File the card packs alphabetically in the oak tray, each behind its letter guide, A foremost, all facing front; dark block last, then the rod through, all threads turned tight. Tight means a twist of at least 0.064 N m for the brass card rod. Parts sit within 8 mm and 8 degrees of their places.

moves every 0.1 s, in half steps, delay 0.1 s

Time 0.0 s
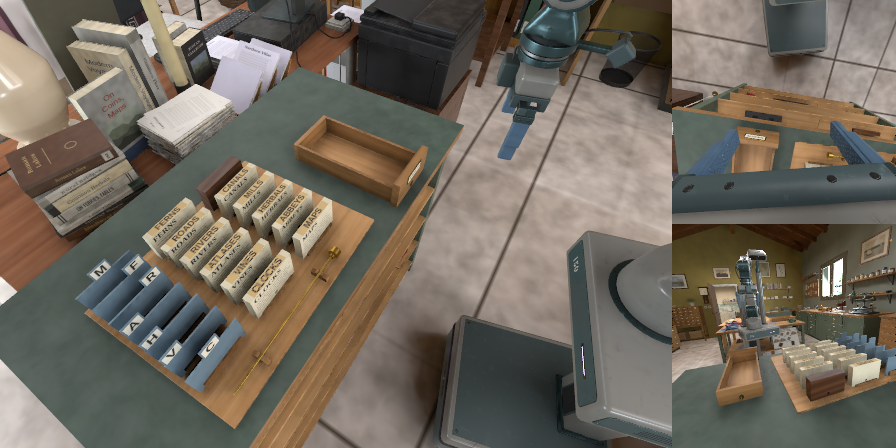C554 R574602372500600501470501404110e642517322

hold
B501500502
B502500508
B505500517
B507500526
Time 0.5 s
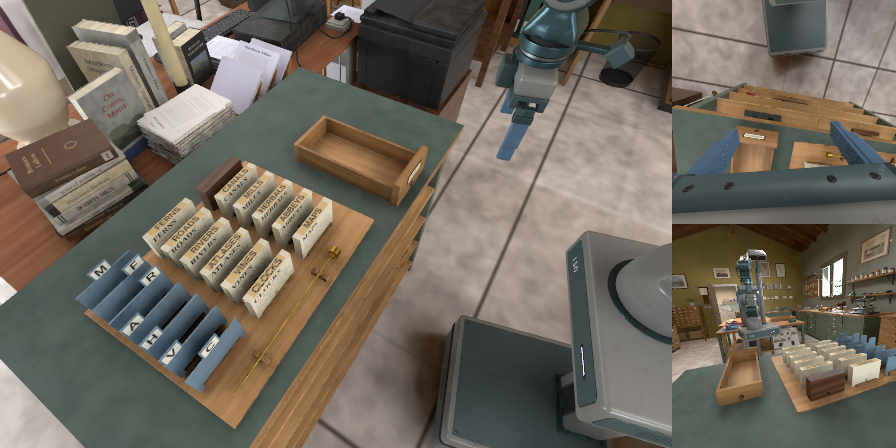C554 R573602371500600501472501404110e642517322

R499500499 B510500534
B512500542
B515501550
B517501557
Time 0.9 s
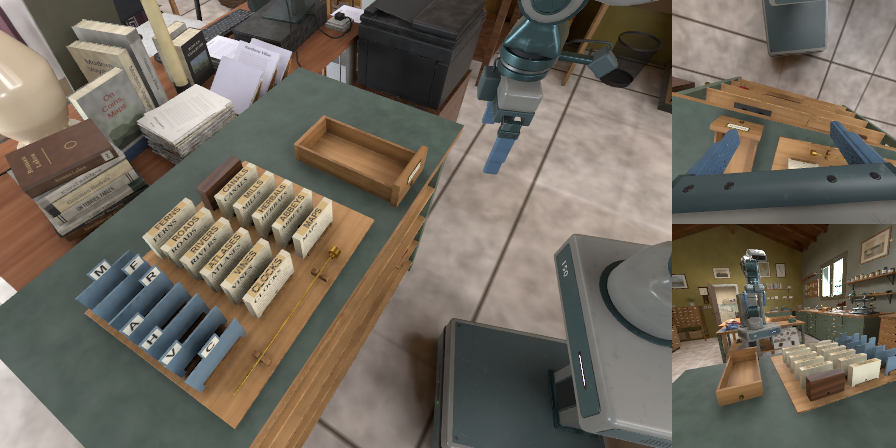C554 R564602363500600501481501402110e638517321

R499500499 B518501562
B520501567
B522502573
B523502579
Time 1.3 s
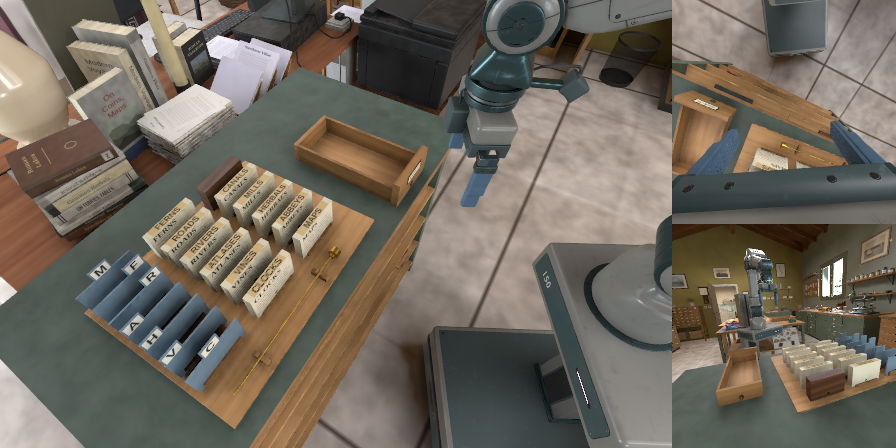C554 R549602346499600501499501400110e630517319

B524502582
B525502583
B526502586
B526502588
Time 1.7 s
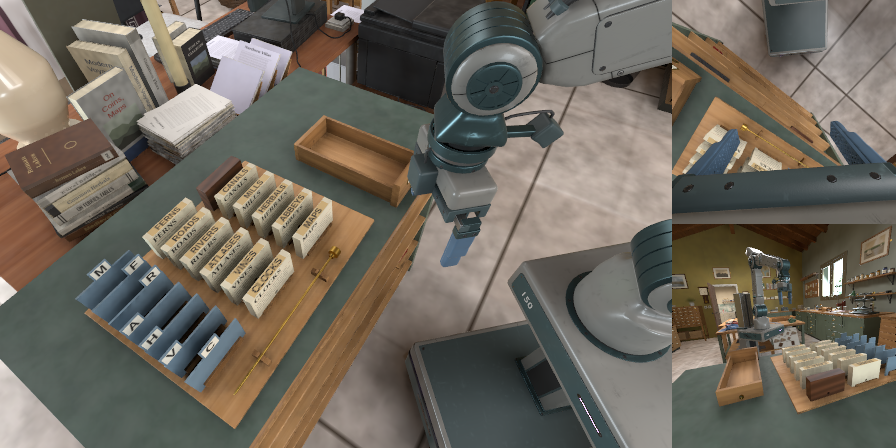C554 R535602321499600501523501403110e620517314

B526502589
B526502588
B525503587
B525502584
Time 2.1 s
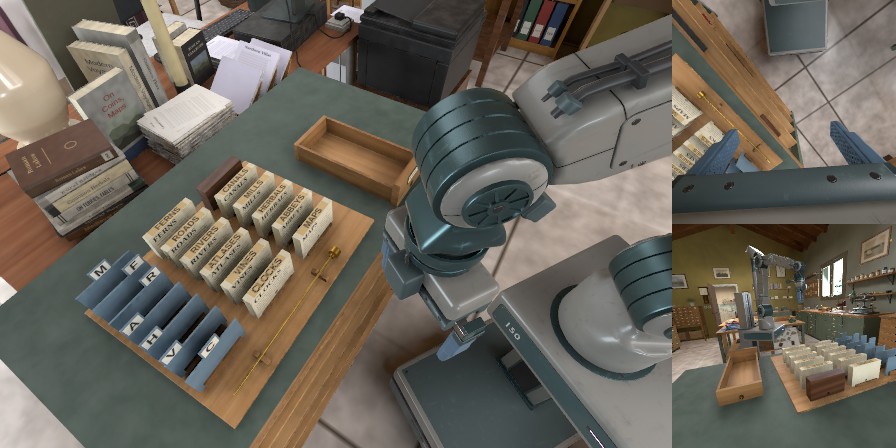C554 R527602291499600501547501412110e612517306

B524502581
B523502576
B522502574
B521502567
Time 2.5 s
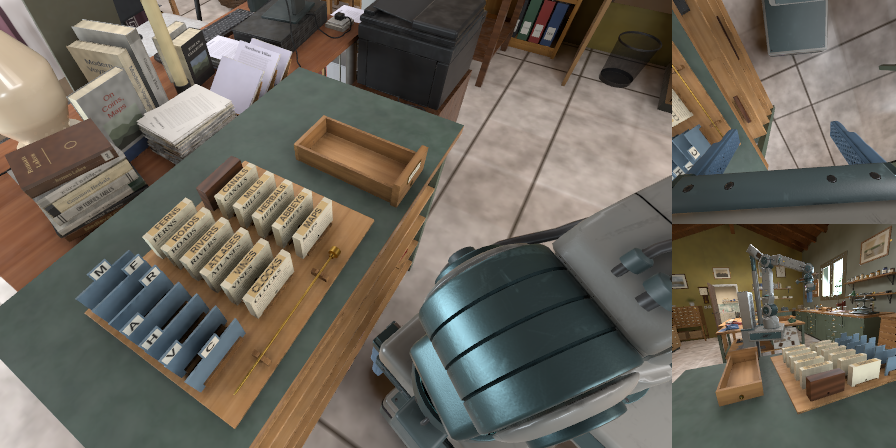C554 R527602263499600500566501425110e605517296

B519502561
B516502555
B514501549
B512501541
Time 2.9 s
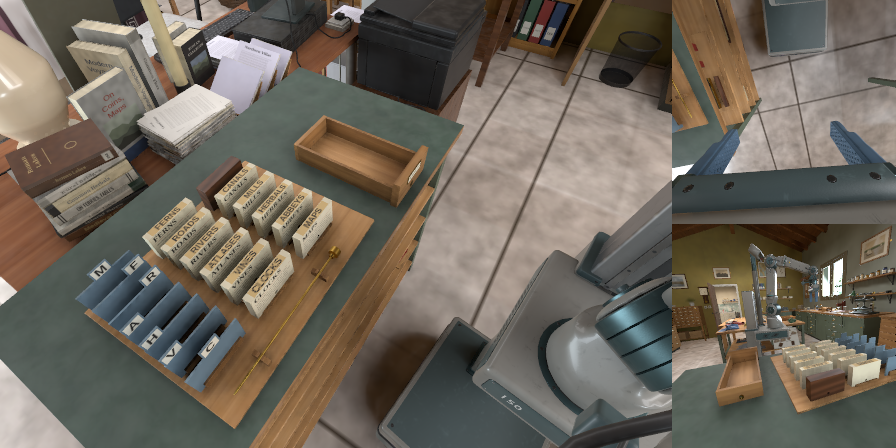C554 R531602242499600500578501437110e602517288

B510501534
R499500501 B508501526
B505501518
B503501509
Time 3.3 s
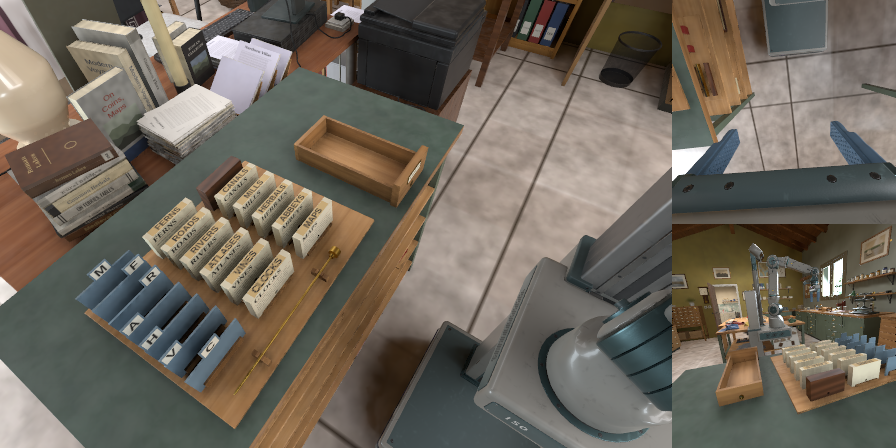C554 R534602231499600500583501445110e601517283

R499500501 B501501501
B501501494
B502501486
B504501477
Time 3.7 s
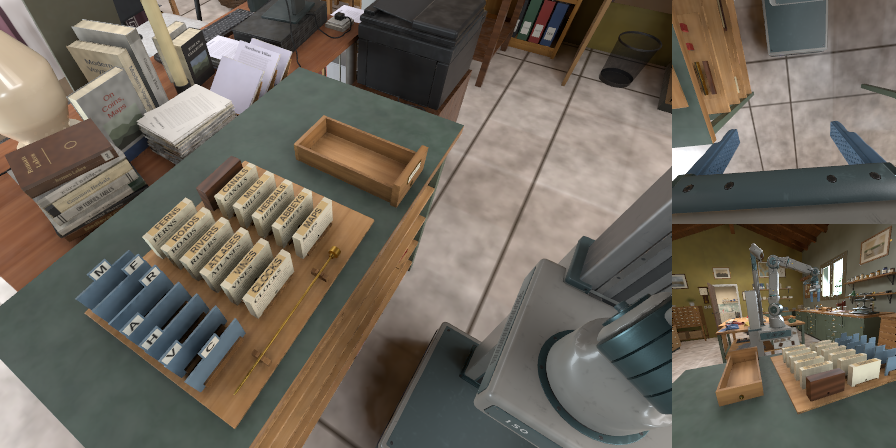C554 R533602231499600500583501445110e601517282

B506501469
R499500501 B508501462
B509501455
B510500448
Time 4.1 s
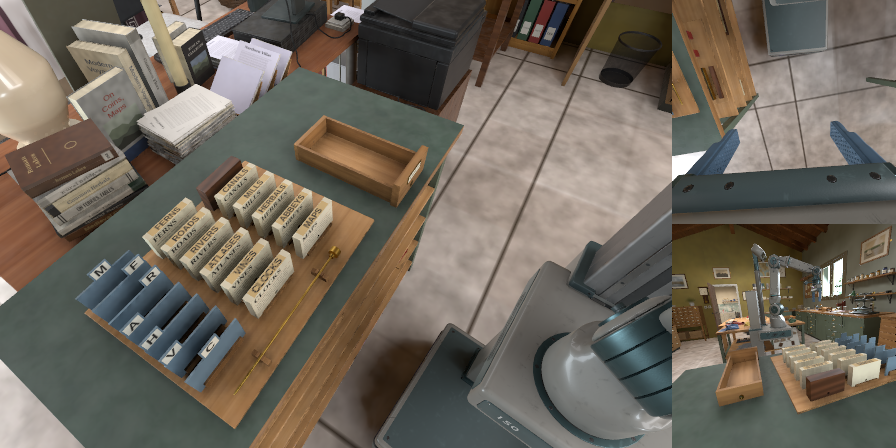C554 R526602236499600500578501438110e598517281

B511500440
B513500435
B514500429
B515500423
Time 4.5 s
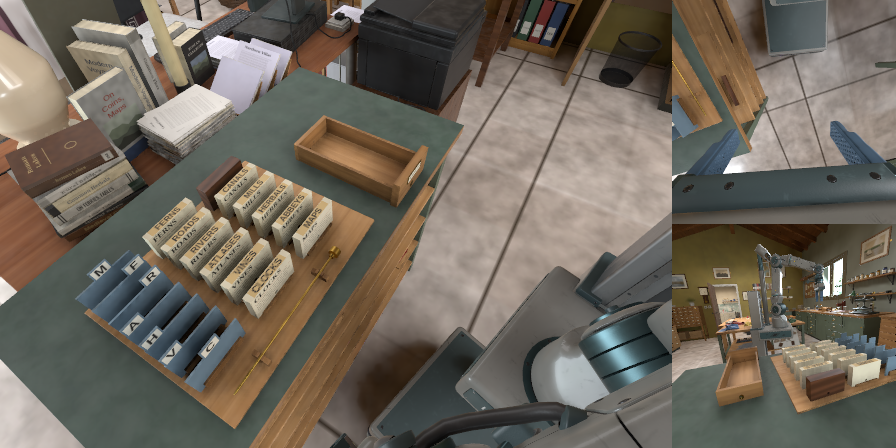C554 R515602247499600500567501426110e593517280

R500500503 B516499417
R500500503 B517499414
B517499410
B518499408
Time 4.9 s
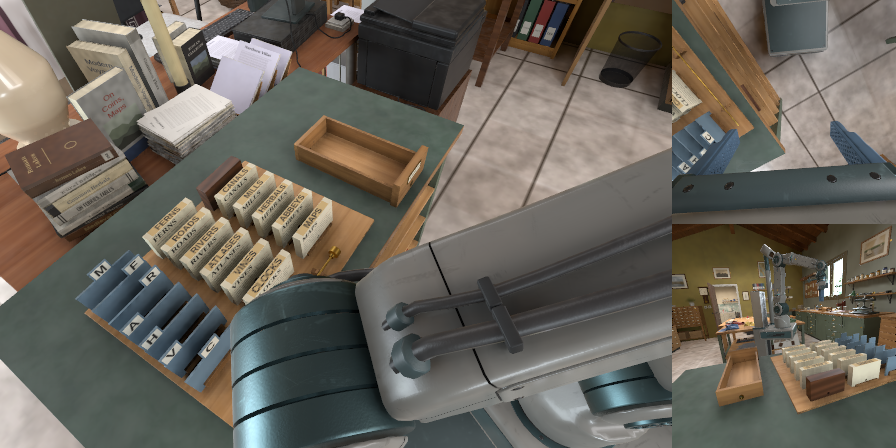C554 R502602264499600501550501413110e586517280

B519499405
B519499404
B519499402
B519498402
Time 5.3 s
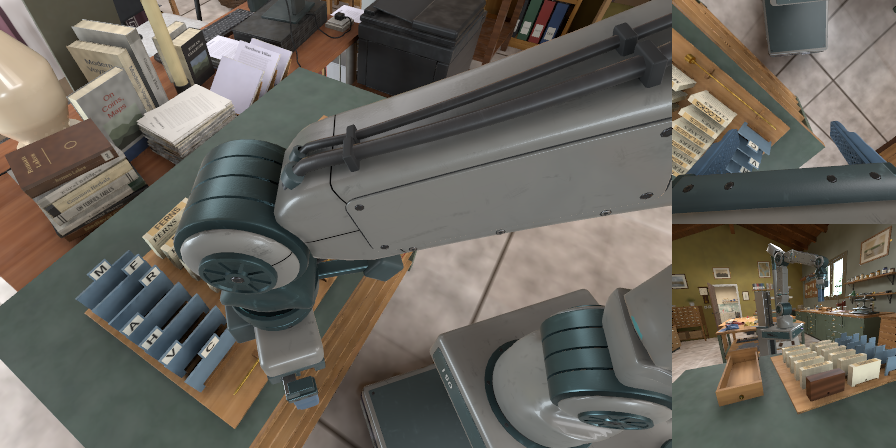C554 R492602287499600501527501404110e578517281

B519498402
B518498404
B518498408
B518498411
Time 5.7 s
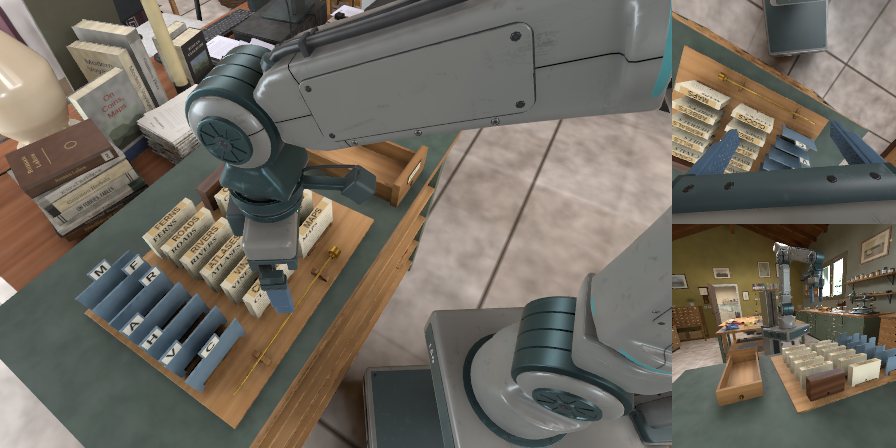C554 R489602313500600501501501400110e570517285

B517498414
B516498418
B515499423
B515499429
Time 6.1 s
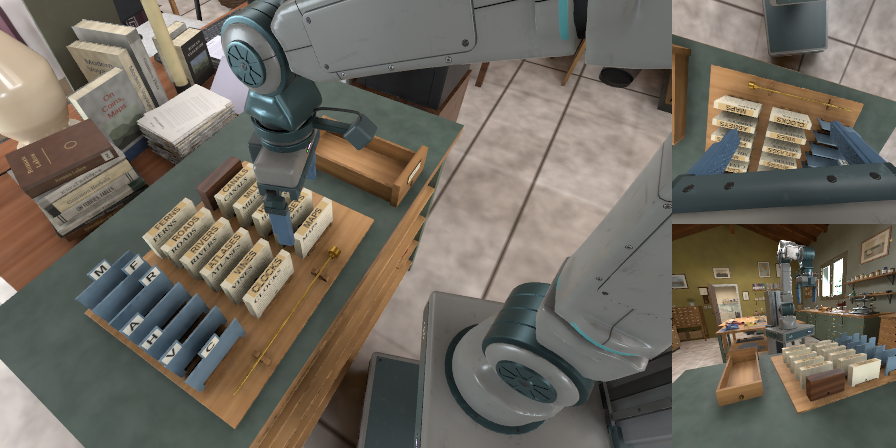C554 R491602335500600501478501402110e563517290

B514499434
B512499440
R500500500 B510499446
B509499454
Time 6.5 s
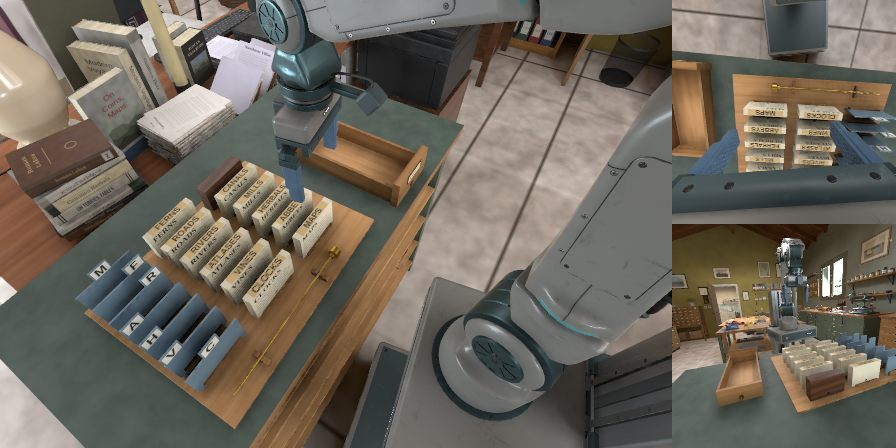C554 R496602352500600501461501408110e559517295

R499500499 B508499461
B507499469
B505499476
B504500484
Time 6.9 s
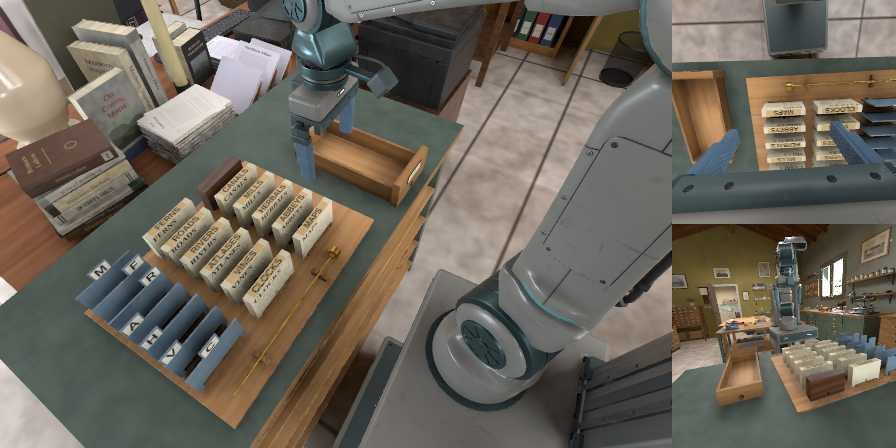C554 R501602362500600501452501413110e557517299

R499500499 B502500492
hold
hold
hold
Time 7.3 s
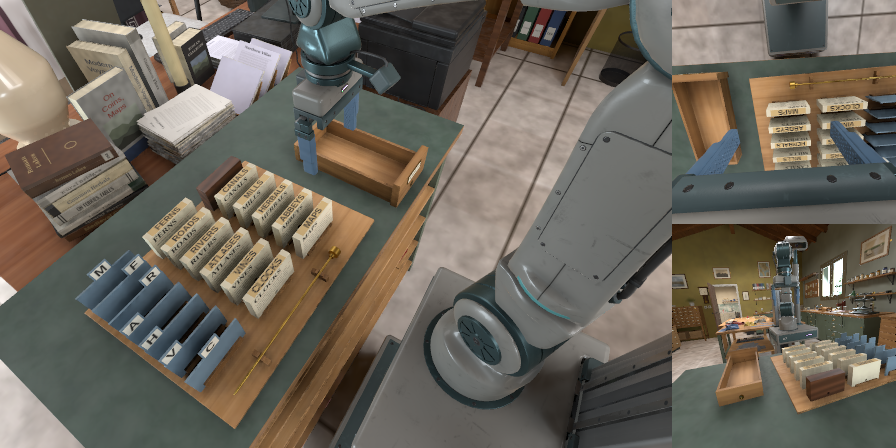C554 R502602364500600501450501414110e557517300

hold
R484506488500498503500 B500500500
R466512474503494506500
R444518459505492512500
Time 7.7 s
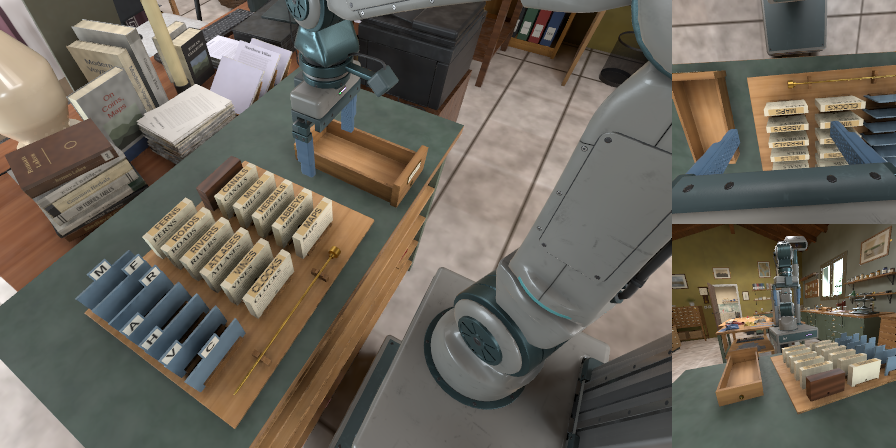C554 R500603362499600501450500413110e557517300

R429522449506490513500
R419526441506488516500
R414528438506486516500
R414526438506488516500
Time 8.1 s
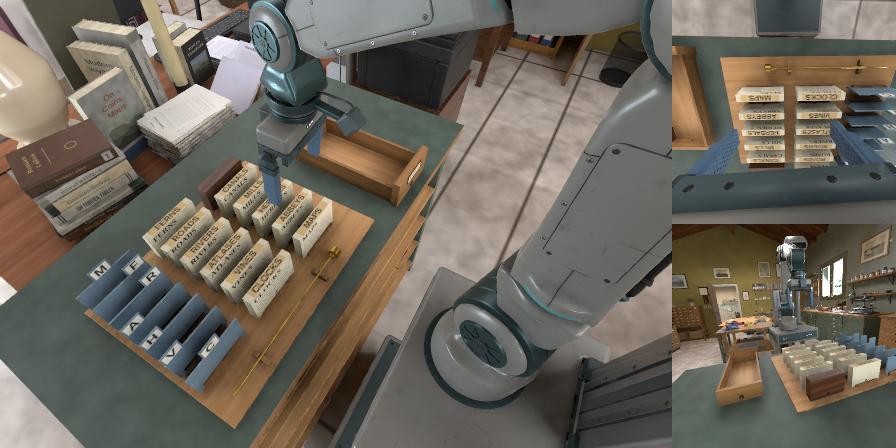C554 R485608351489599505457500410110e556517298

R414526438506488516500
R415526440506488516500
R415526440506486516500
R419526441506486516500
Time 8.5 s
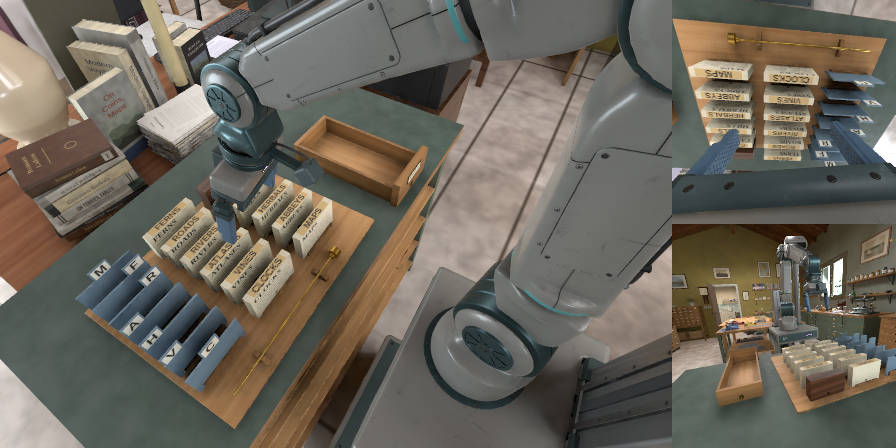C554 R467613338478597508466500406110e553517300

R426524446505488514500
R444518459504492513500
R462512473502494509500
R481506485
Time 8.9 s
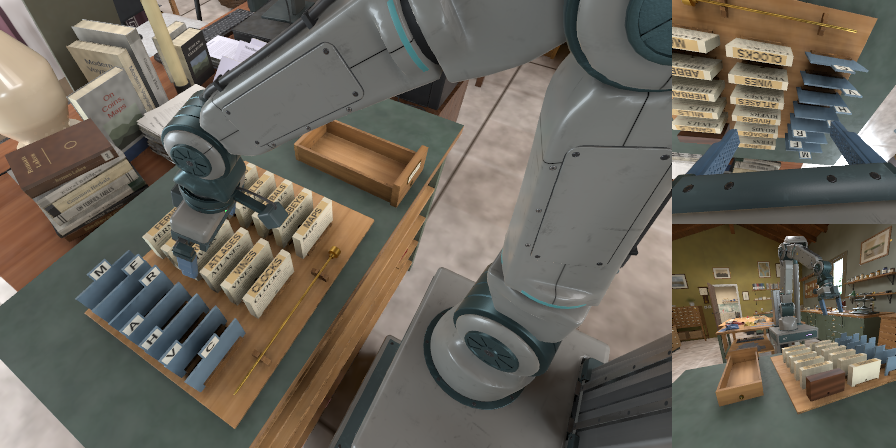C554 R454617328468594509473500404110e547518303

hold
hold
hold
hold
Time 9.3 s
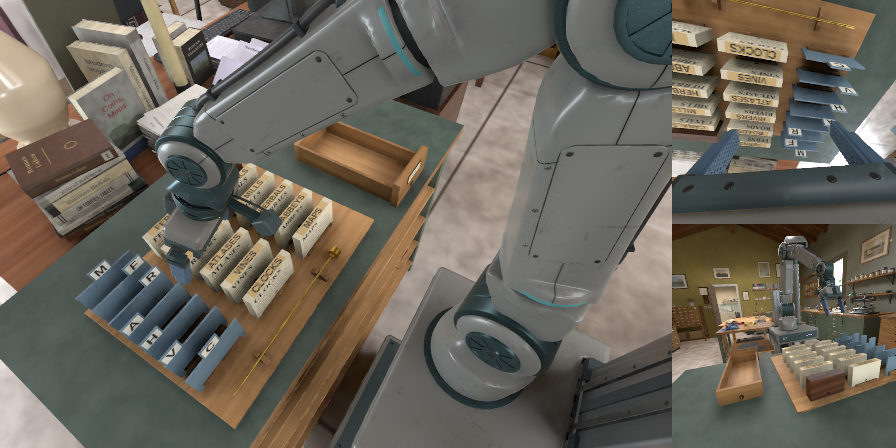C554 R452618326467594509474500403110e545518304

R493504498501494499460
R485508492503484494460
R474516486505474490460
R467518484505468487464
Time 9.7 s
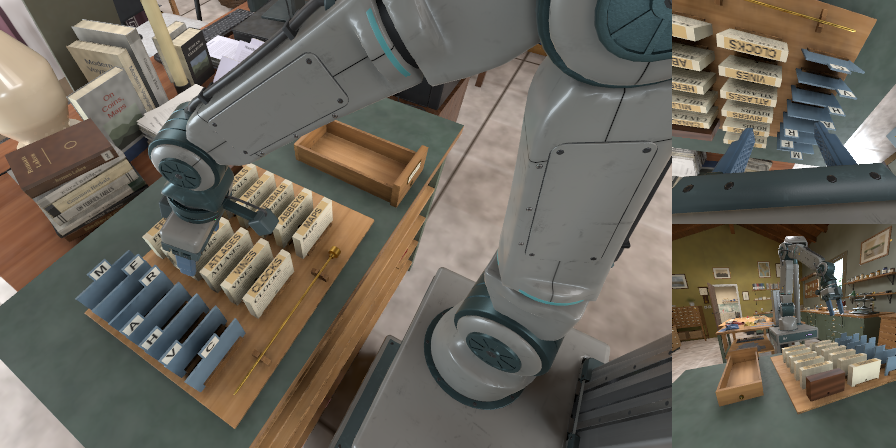C554 R450619325469595508481502402062e544519305

R464522484505466485500
R463522483505464485500
R464522481506464486500
R464520481506462486500
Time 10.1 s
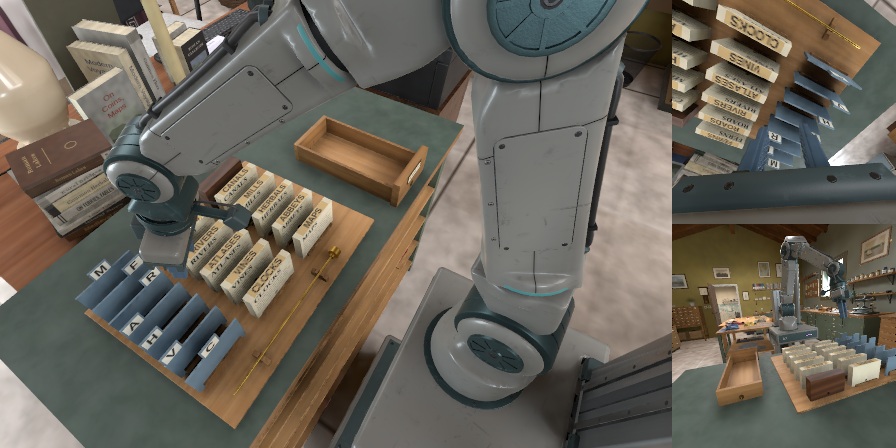C554 R443623322478597505506506400036e533522311

R464520481506464486500
R463522483505464485500
R463522483505464485500
R463522483506464486500
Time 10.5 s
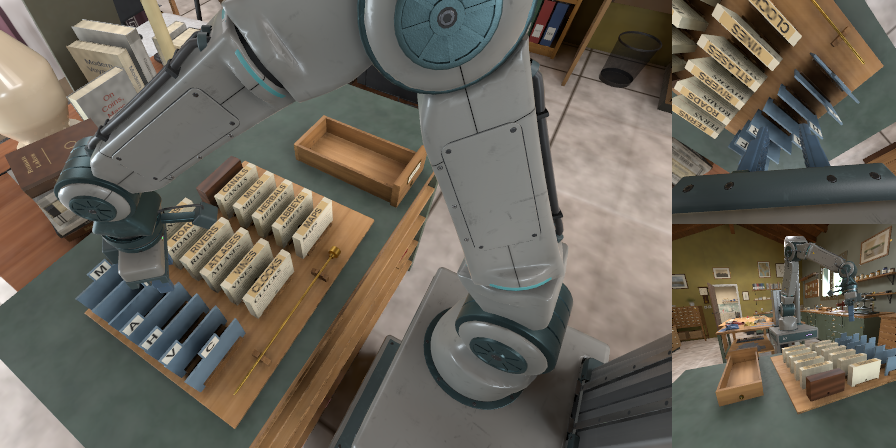C554 R435628318487599505532509406036e522527316

R463520483506464486500
R463520483506462486500
R463520483505462485500
R463522483505464485500
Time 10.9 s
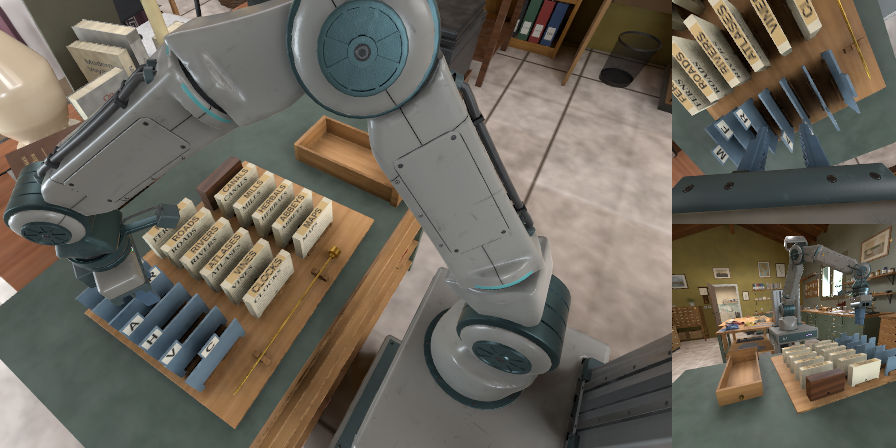C554 R428632314496600507557508418036e510534318

R464520484506464486500
R464520484506464486500
R464520484506466486500
R467520487505468487500
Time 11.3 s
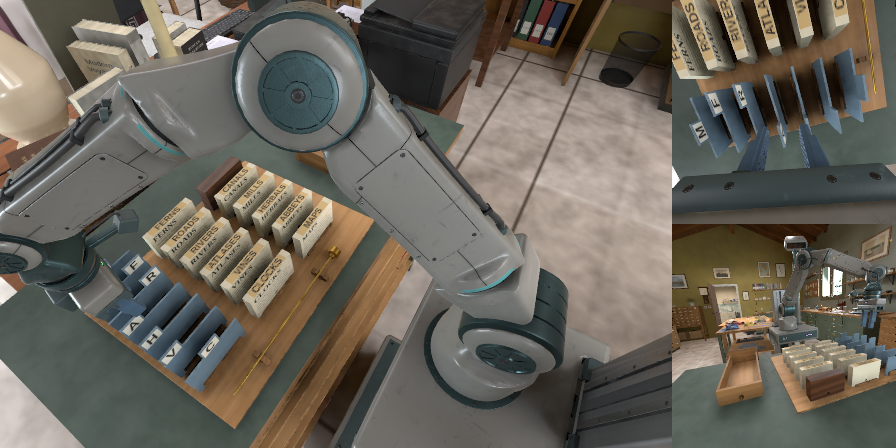C554 R420636311504599511576504436036e499543319

R474514489505474490500
R483508494503482494500
R492504497
R499502499501498499500
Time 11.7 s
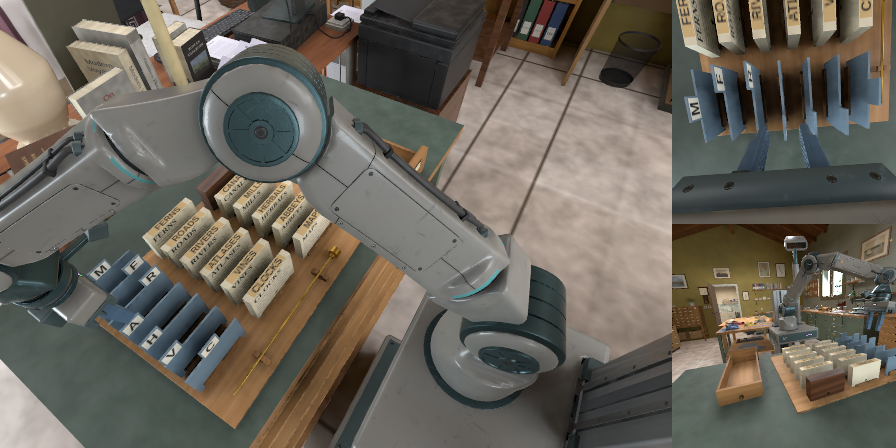C554 R415639309508599515586501449036e491550317

hold
R500500500500500500500
R499502501e500504508
R500516500
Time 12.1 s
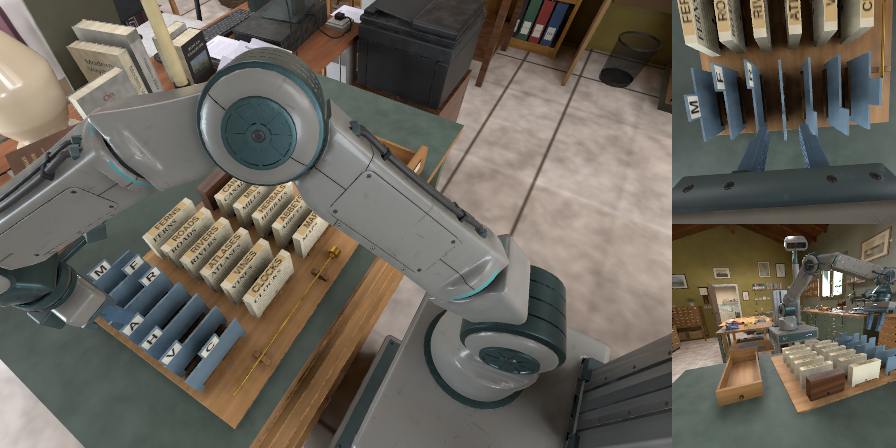C554 R415639309509598515586500449036e491550317

R500532500
R500548500
R500556500
R501550499
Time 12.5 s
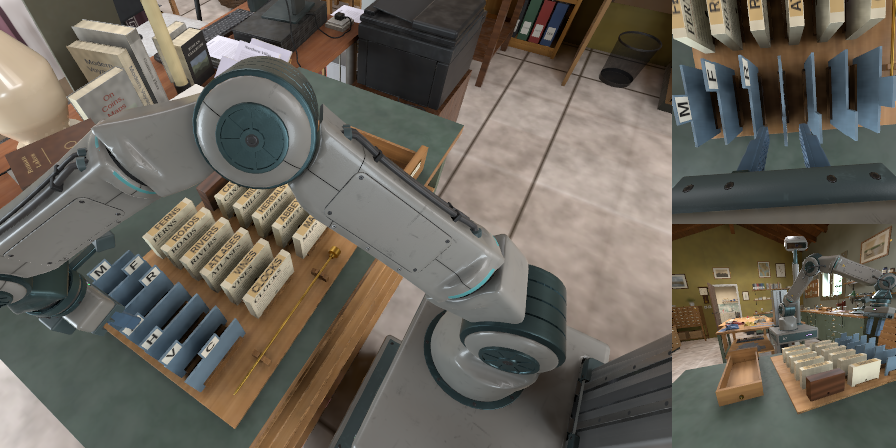C554 R415646309509598515586500449036e489553318

R501534499
R500518500500500503500
hold
hold
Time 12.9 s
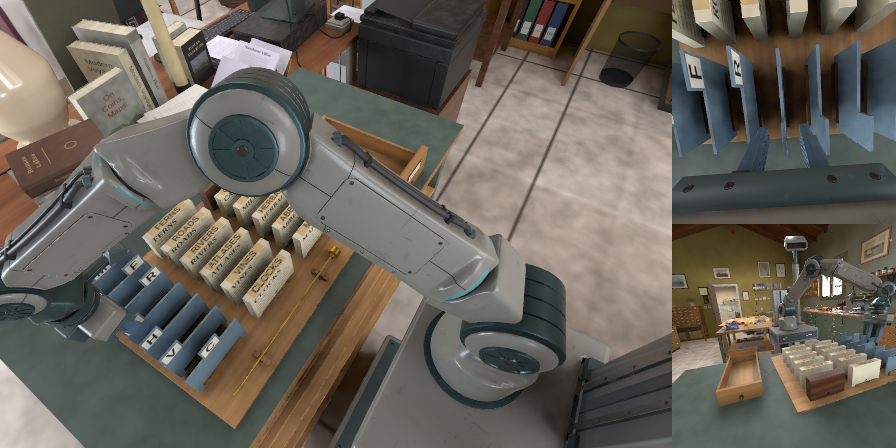C554 R415653309508599515586501449036e487556318

hold
R501498499500500500464
hold
hold
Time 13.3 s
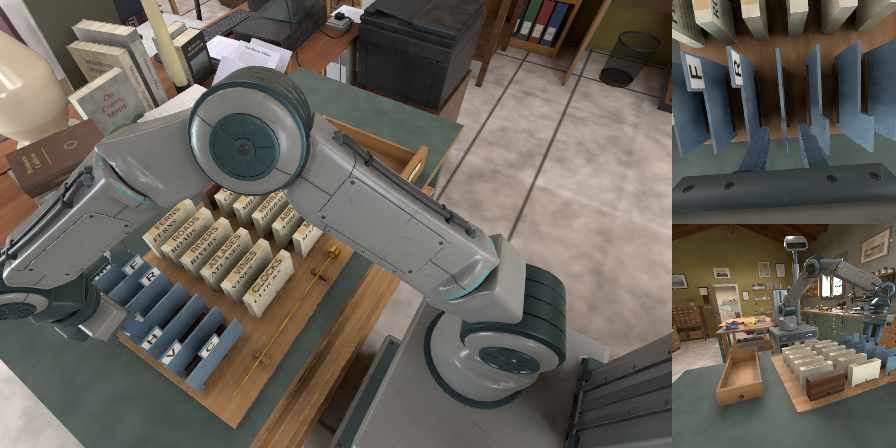C554 R415653309508599515586501449019e487555318

hold
R500488500
R499466501
R499434501
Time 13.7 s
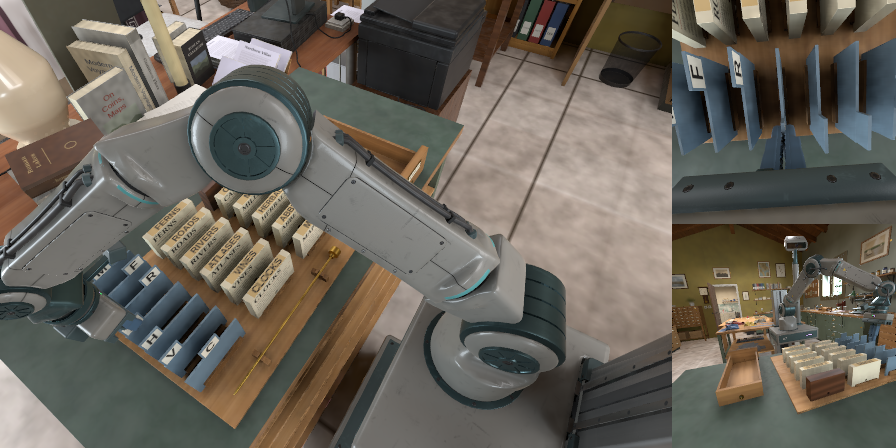C554 R415651309508599515586501449003e487555318

R500406500
R510394508
R530398521
R553424543500502497500
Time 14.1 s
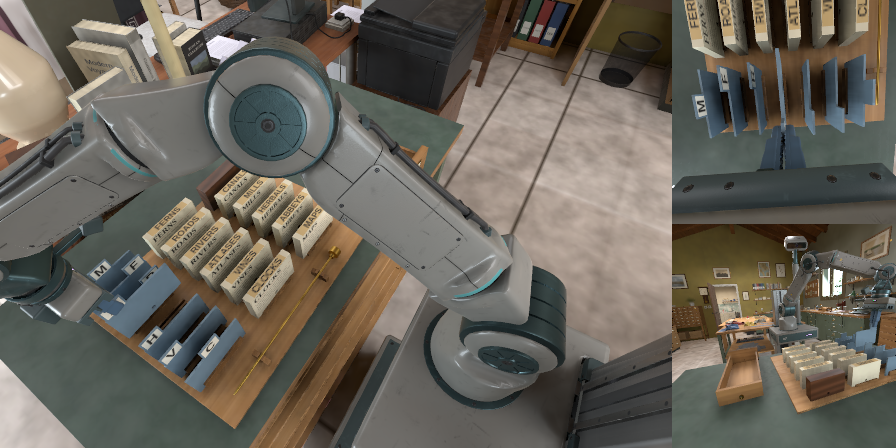C554 R416632309507599515586502449003e493548317

R577460560
R589490570
R594502574501500499500
R596504572e573460517
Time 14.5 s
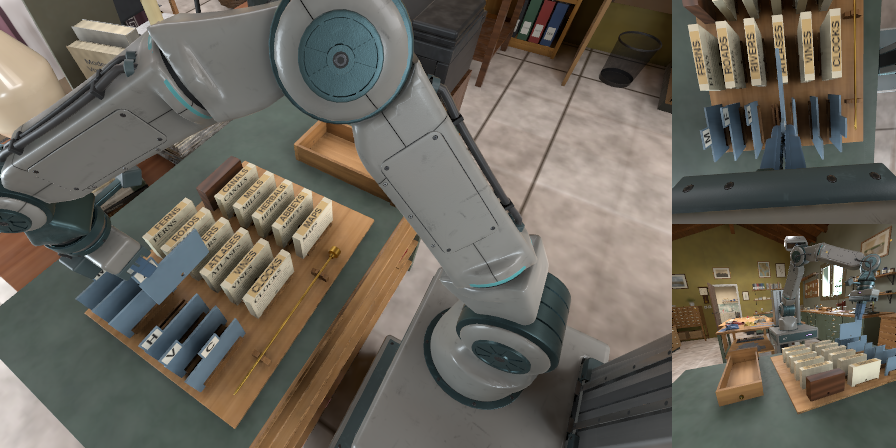C554 R432625322508598515586501449003e507537320

R595506571503502497500
R593506572
R593504572
R593504572
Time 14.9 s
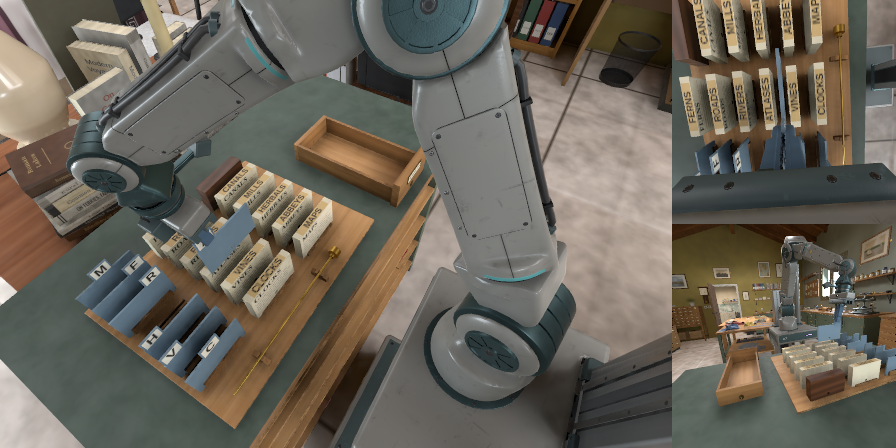C554 R451626337509598517586501448003e522529323

R593504572501500499500
R593506572
R592504571501502499500
R593504572501502499500
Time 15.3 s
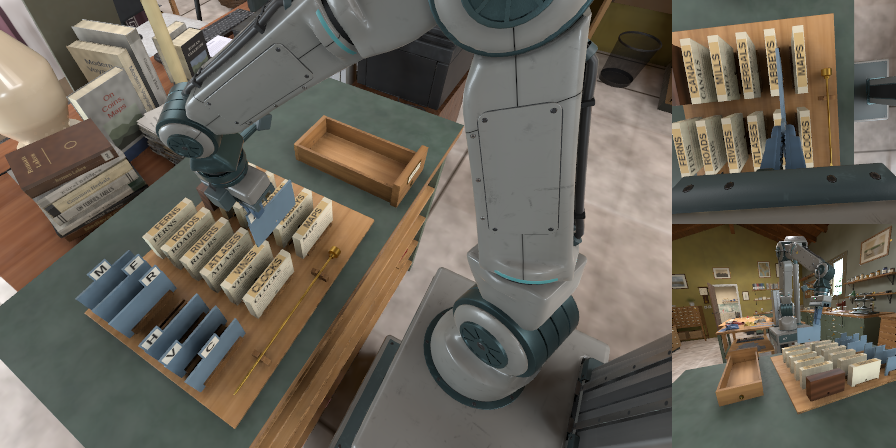C554 R470628353510598518586501448003e534524321

R593504572
R595506571503500497500
R595506571
R593506572
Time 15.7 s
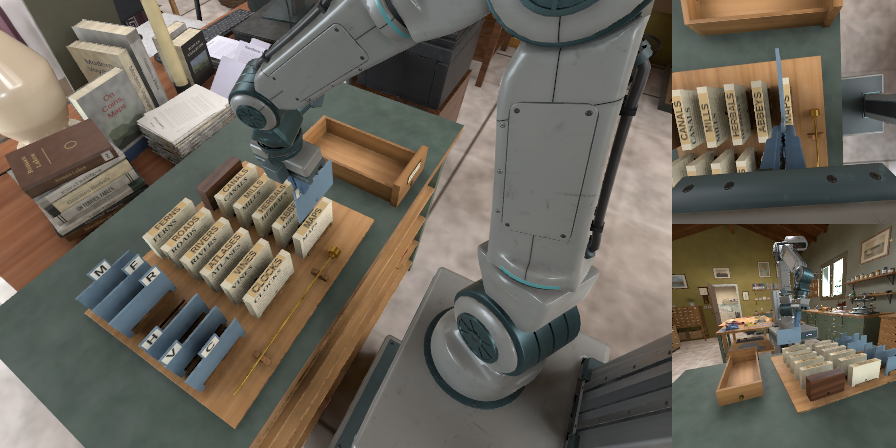C554 R489629368511598519585501448003e543521319

R593508572501502499500
R592512571
R592516571
R592518571503500497500
